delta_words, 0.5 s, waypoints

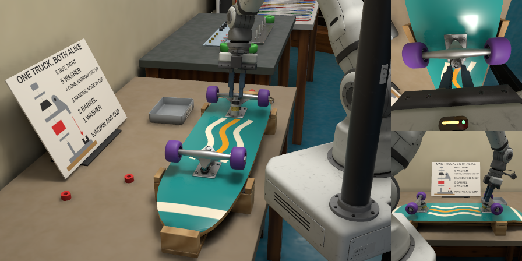R 108 525 1373, -7 97 -24, 97 2 -23, 18. Base. Camera 1489, -1 43 90, 100 3 0

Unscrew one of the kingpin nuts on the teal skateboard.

R left 6 down 1 away 4 tipnear 4 cw 55 tipright 14 B500500500
